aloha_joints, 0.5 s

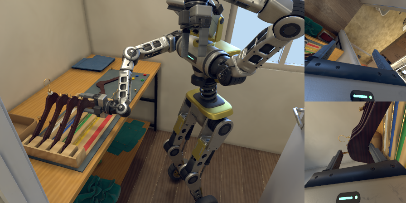R joints 85 -3 -129 65 23 -102 38, 618 -116 568, 77 -63 0, 0 1 -100, 78. L joints 4 142 39 100 129 -110 22, 302 305 929, 19 35 -92, 12 92 37, 110. Torso joints 441. Base. Camera 648 823 1166, -32 -77 -56, -92 39 0
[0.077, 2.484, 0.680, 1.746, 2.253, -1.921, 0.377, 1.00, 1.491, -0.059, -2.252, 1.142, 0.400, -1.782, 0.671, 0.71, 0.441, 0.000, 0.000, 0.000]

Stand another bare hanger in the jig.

[0.076, 2.485, 0.679, 1.746, 2.253, -1.921, 0.376, 1.00, 1.491, -0.059, -2.251, 1.143, 0.401, -1.781, 0.668, 0.86, 0.441, 0.000, 0.000, 0.000]
